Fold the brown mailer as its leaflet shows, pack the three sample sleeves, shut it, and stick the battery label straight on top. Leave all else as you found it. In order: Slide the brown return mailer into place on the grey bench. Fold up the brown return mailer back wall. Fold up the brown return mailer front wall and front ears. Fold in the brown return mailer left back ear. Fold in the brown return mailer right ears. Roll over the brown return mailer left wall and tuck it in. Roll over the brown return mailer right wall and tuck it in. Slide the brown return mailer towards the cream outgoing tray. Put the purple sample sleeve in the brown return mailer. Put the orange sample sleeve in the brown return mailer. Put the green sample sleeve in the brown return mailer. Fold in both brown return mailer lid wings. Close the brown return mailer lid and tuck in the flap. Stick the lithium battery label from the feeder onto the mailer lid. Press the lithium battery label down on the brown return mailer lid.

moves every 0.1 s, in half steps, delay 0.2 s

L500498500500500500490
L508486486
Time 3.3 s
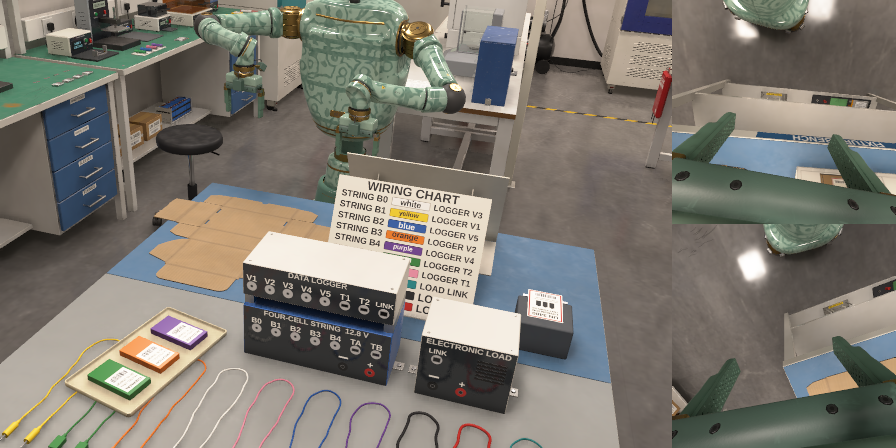C528 R432675771500600500591500459110e394618832 L527693732501600500592499460110e597645745

L518468463500500500480
R501498501 L526454445
L529450439500502500470
L529448439
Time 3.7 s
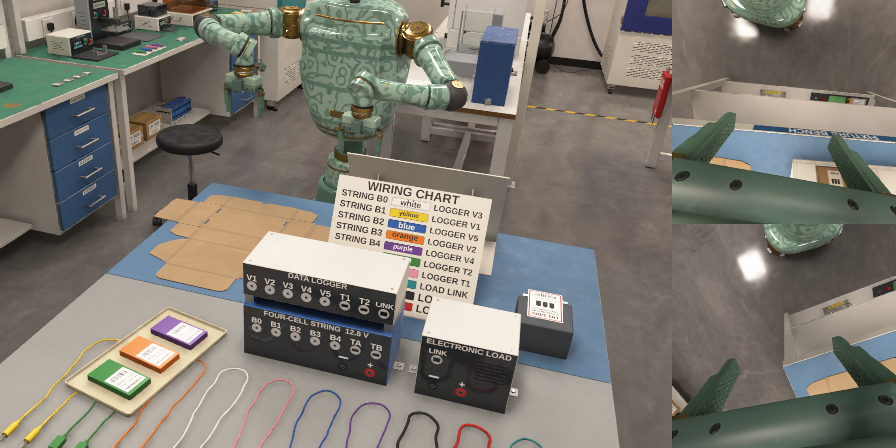C528 R432675771500600500591500459110e395618832 L530688725501600500592500460103e599641744

L530448441499500501490
L529448442499500501500
L529450442
L521464457
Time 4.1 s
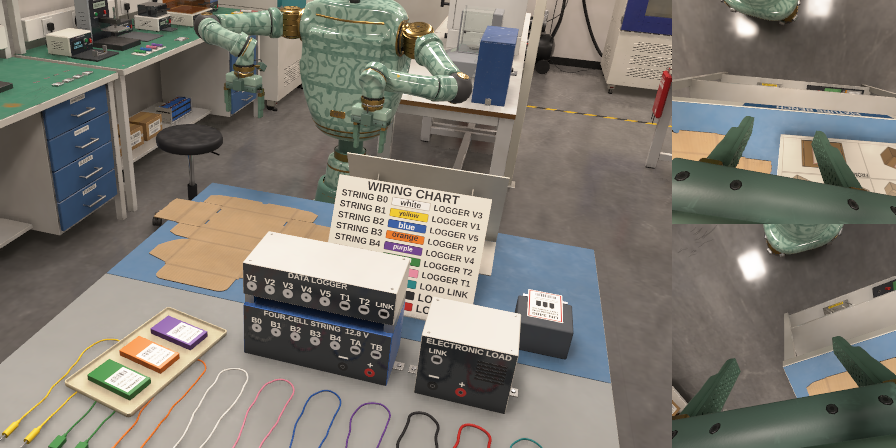C528 R433675771500600500591500459110e395618832 L536677713500600500591500459070e601634743

L511482480
L501496496
hold
hold
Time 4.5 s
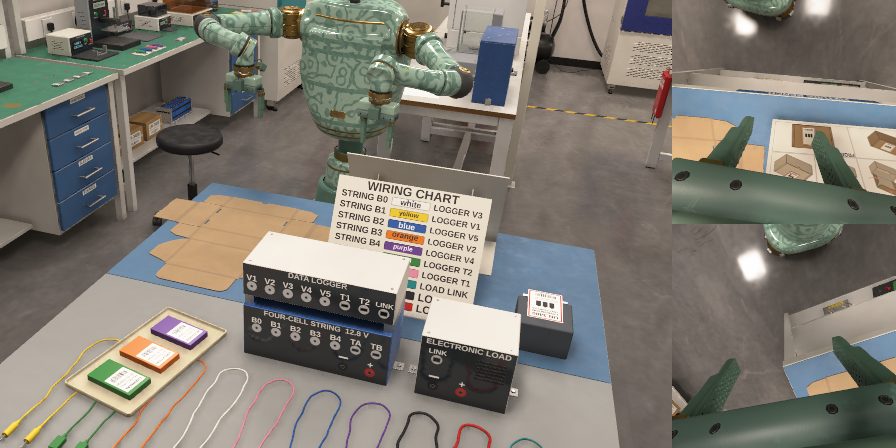C528 R433675771500600500591500459110e395618832 L539672707500600500591500459070e600631742

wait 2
R503500500
R510500498498502496500
R521498495497506492500e500500500
R529498492497508486500e503498494
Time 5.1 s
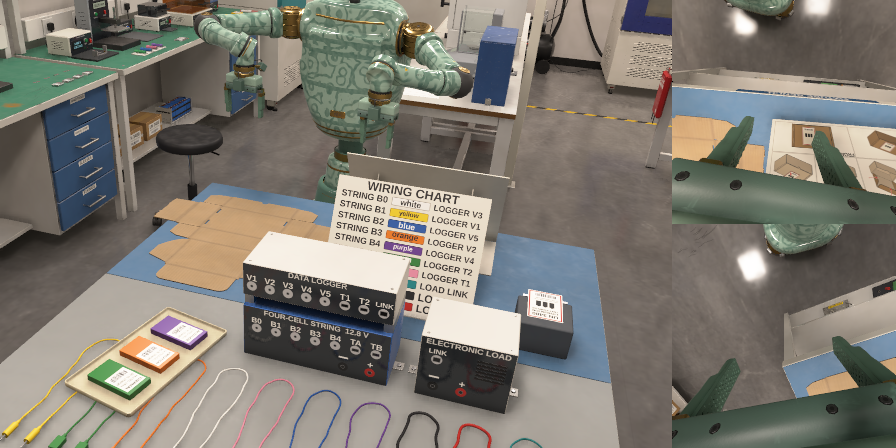C528 R434675770503600499591497458110e395618832 L539672707500600500591500459070e600631742

R541496489497510483500e503498494
R552494485496512477500e503500494
R562490484496516472500e505500488
R571488482497522468500e504502490
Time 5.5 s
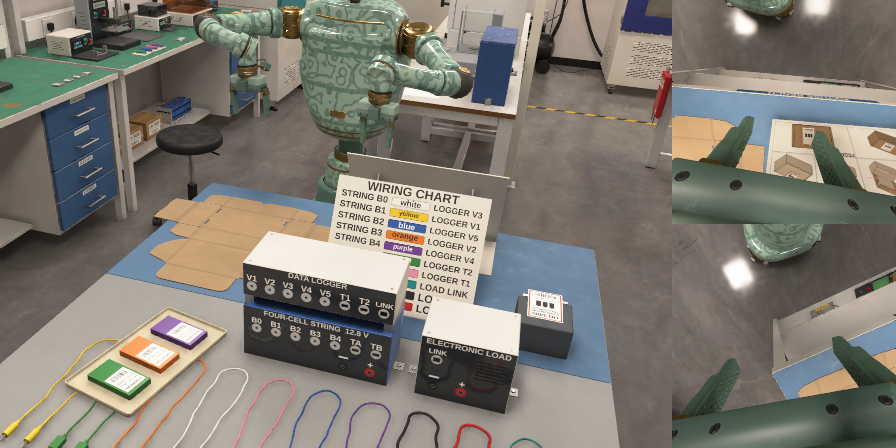C528 R442674768514599496587486452110e395618831 L539672707500600500591500459070e600631742

R583480479499526460500e507502487
R593470477501530455500e508500486
R600460475504534449500e507502487
R602448472509540443500e508502486
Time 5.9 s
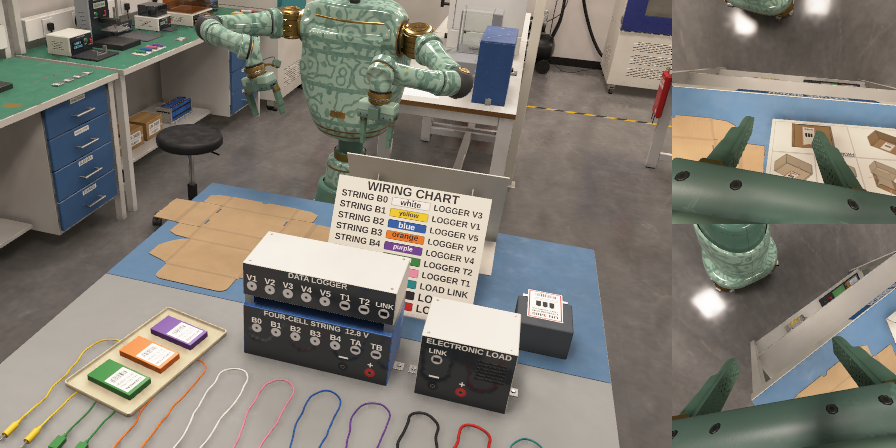C528 R459670763539592491570465438110e397618828 L539672707500600500591500459070e600631742

R604436468515544437500e509504484
R602424464522548433500e509504484
R598414460528552428500e511504483
R586404452537556425500e512504481
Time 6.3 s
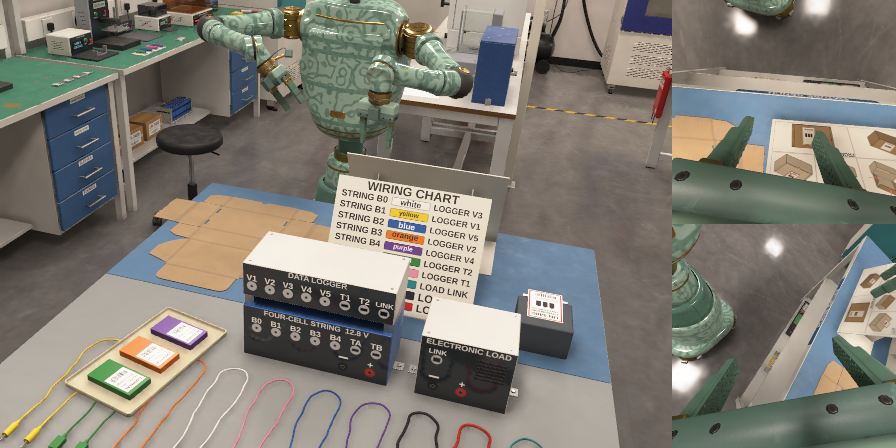C528 R480658756570569482527451417110e399618824 L539672707500600500591500459070e600631742

R573396442544556421500e512504481
R556392434553558416500e513506480
R537398428560560414500e515508481
R517406420566560411500e515508481
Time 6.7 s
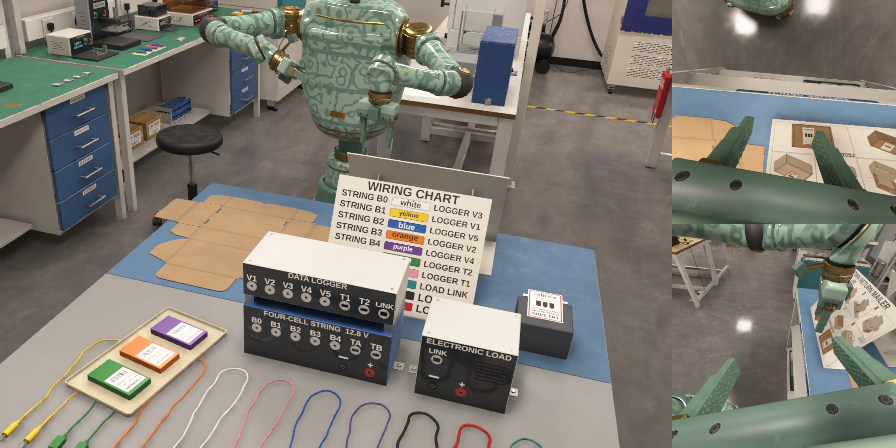C528 R496637744588532464469482407110e402618819 L539672707500600500591500459070e600632742

R497420412570560407500e516506480
R477442407574560408500e516510480
R460466408579560409500e518508478
R450492416579560409500e518506478
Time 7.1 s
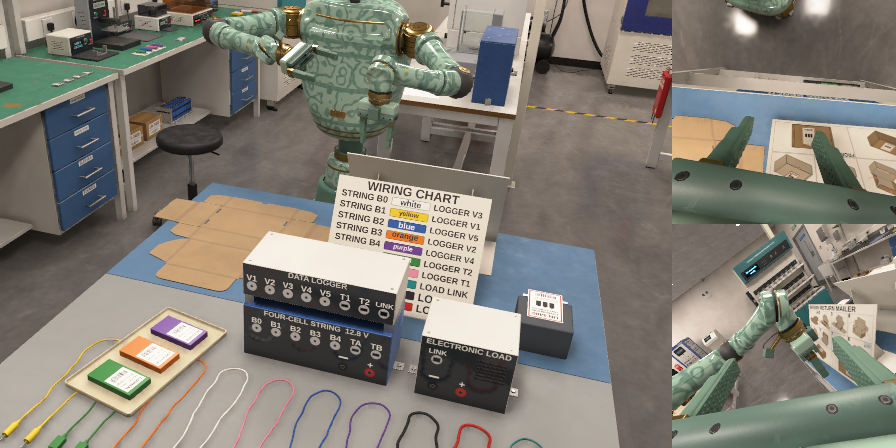C528 R496620725576501435445556437110e406618815 L539672707500600500591500459070e600631742

R441514426579562409500e519506479
R438542440577564414500e519504479
R440566458576566421500e519504479
R444584478574566426500e523502478
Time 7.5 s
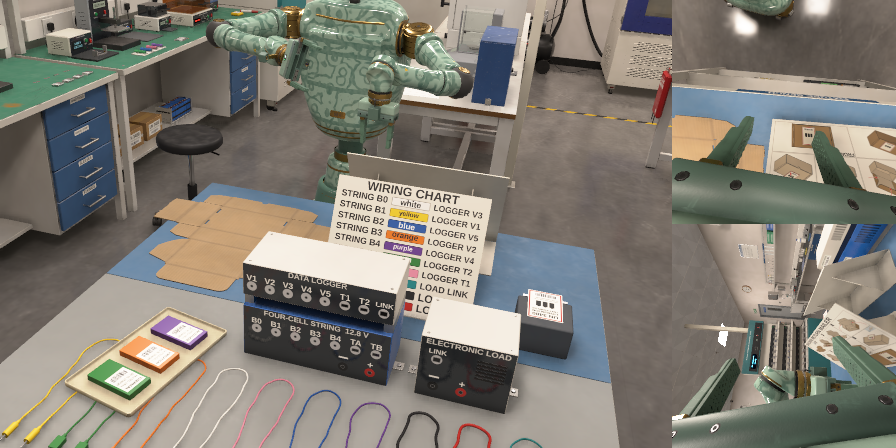C528 R484623710542507410487599502110e409619810 L539672707500600500591500459070e600631742

R448592498570566434500e522500479
R451596515567568439500e522500479
R458594521566568444500e527500476
R463586523563570444500e532500475
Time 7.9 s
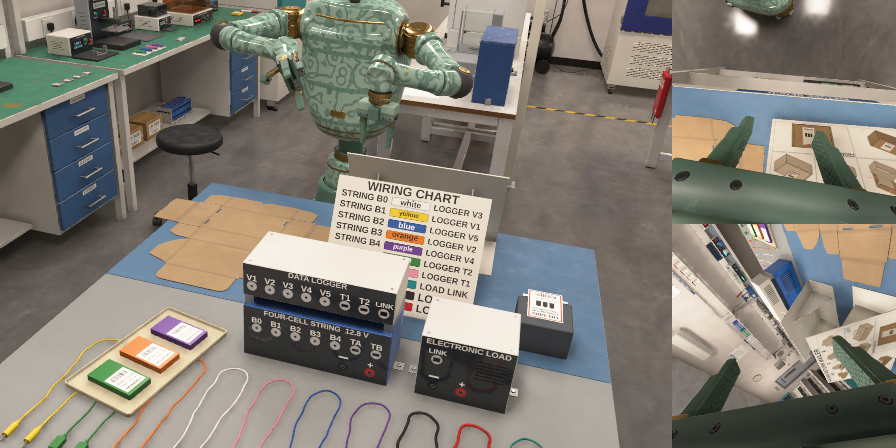C528 R472645709507546412553573542110e414620806 L539672707500600500591500459070e600632742

R470580527559570445500e532500475
R480572536553568451500
R490562543551566457500
R498552547548562463500e528502479
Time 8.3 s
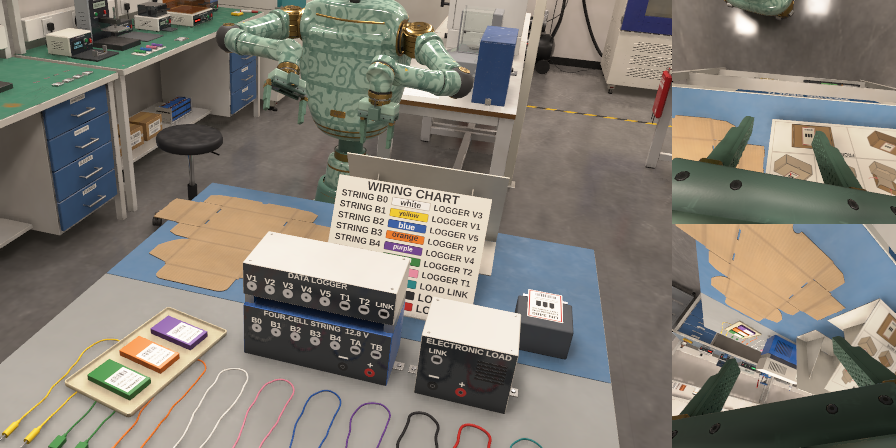C528 R467659714494575434589534530110e419620802 L539672707500600500591500459070e600631742

R505542548544556470500e525504482
R509534549542550476500e525506485
R512524546539546479500e524500486
R514516543535540483500e522502488
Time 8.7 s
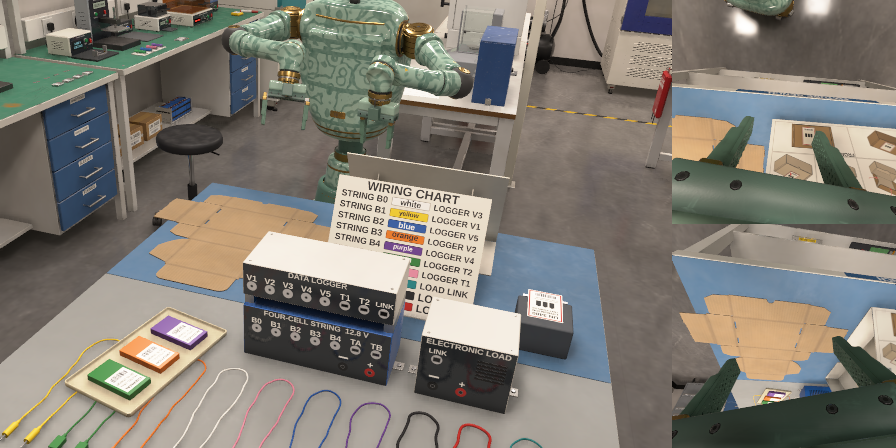C528 R468669724492593464600506496110e424621798 L539672707500600500591500459070e600632742

R516512539531534488500e519502488
R514508535526530489500e515498490
R514504529522524491500e514500491
R511502524518518495500e514502494
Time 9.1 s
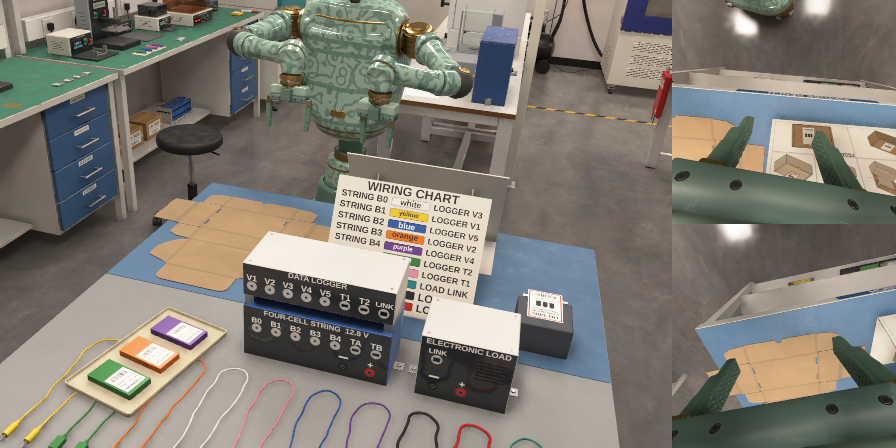C528 R471672733497599488595499470110e428621796 L539672707500600500591500459070e600632742

R509502519514514497500e510502495
R506500514511510497500e506500497
R503498508507506498500
hold
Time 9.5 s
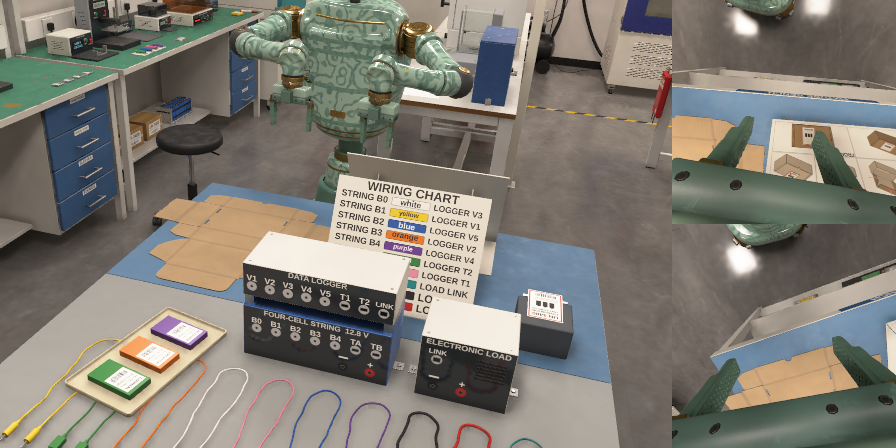C528 R473673737500600499591500459110e430621795 L539672707500600500591500459070e600632742

hold
hold
R500500500
hold
B501499500
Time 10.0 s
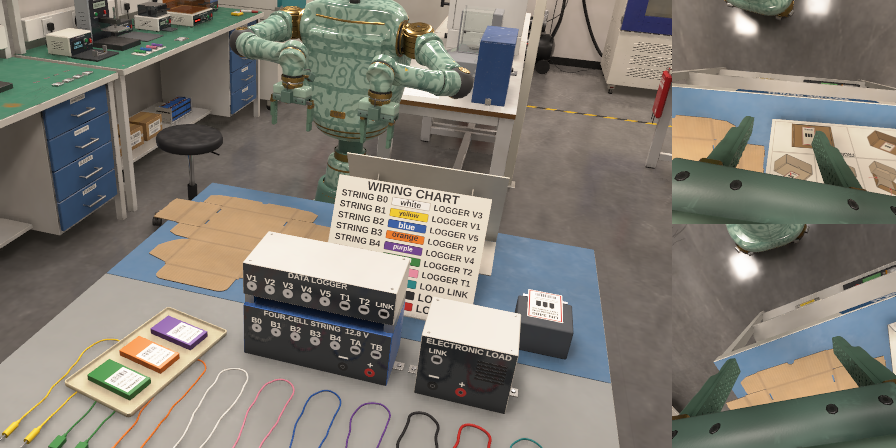C528 R473672737500600500591500459110e430621795 L539672707500600500591500459070e600632742

B503498501
B505496502
B507493502
B510491503
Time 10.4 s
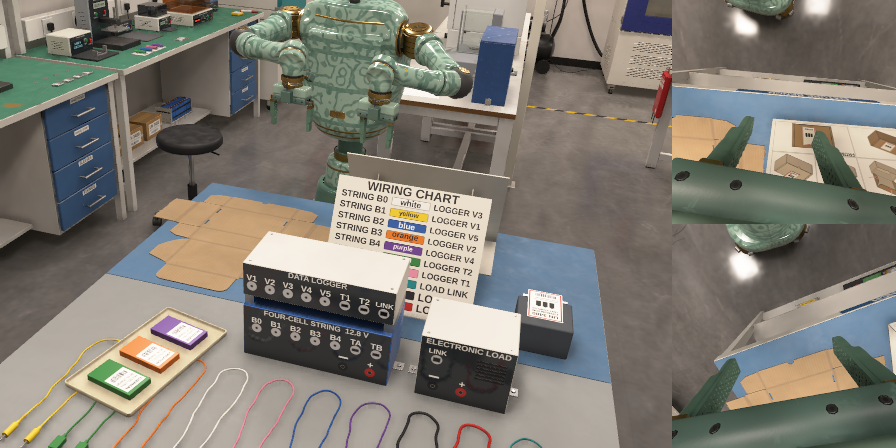C528 R473672736500600500591500459110e429621794 L539672706500600500591500459070e599632742

B512490504
B514488504
B516486505
B518485505
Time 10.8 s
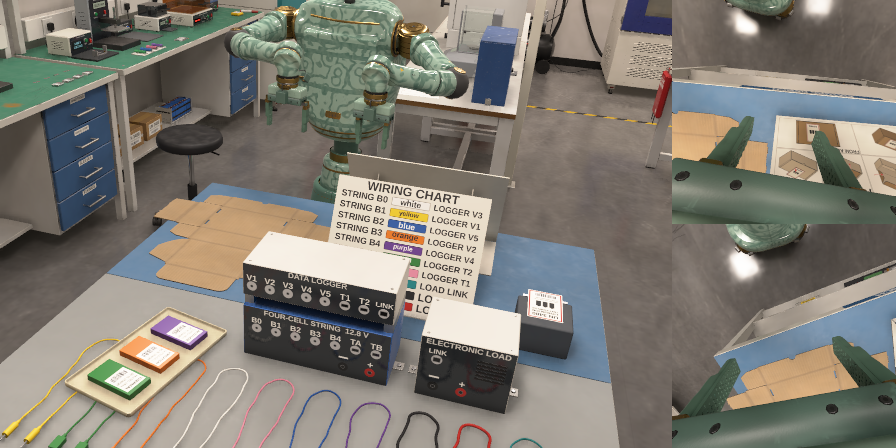C528 R468672733500600500592500460110e424621790 L534672704500600500592500460070e594632740

B519484506
B521482506
B522481507
B523480507
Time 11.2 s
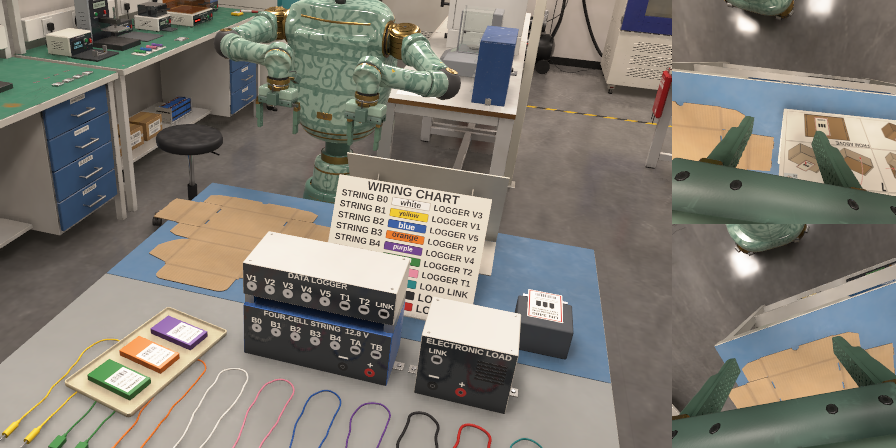C528 R460672727500600500592500461110e415621784 L527672699500600500592500462070e587632736

B524479507
B525479508
B526479508
B526478508
